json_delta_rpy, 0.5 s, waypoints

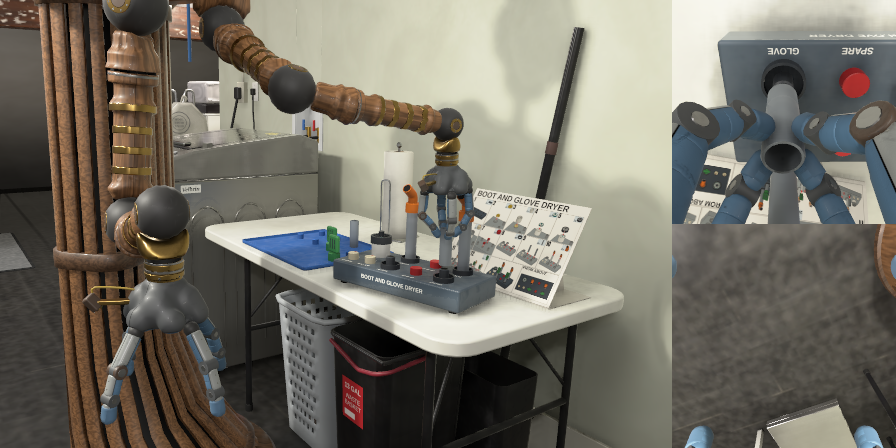R 301 -601 91, 0 0 -100, 42 91 0, 195, tips 0 -110 179, 109 0 179, 0 109 179, -109 0 179. L 728 158 207, 4 8 -100, -97 -23 -6, 25, tips 0 22 178, 23 0 177, 0 -23 177, -22 0 177. Base. Camera 720 -1440 547, -17 96 -20, 98 18 2

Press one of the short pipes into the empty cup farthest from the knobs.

{"right": {"position": {"x": -0.1, "y": 0.2, "z": 0.1}}, "left": {"position": {"x": -0.3, "y": 1.2, "z": -13.6}, "rotation": {"roll": -0.4, "pitch": 0.8, "yaw": 0.0}, "grip": 0.05, "thumb": {"thumb_x": 0.0, "thumb_y": -24.9, "thumb_z": -15.5}, "index": {"index_x": -35.9, "index_y": 0.0, "index_z": -24.4}, "middle": {"middle_x": -0.1, "middle_y": 35.8, "middle_z": -24.4}, "ring": {"ring_x": 35.5, "ring_y": 0.1, "ring_z": -24.6}}, "base": {"forward": 0.1, "left": 0.1, "turn_left": 0.0}}
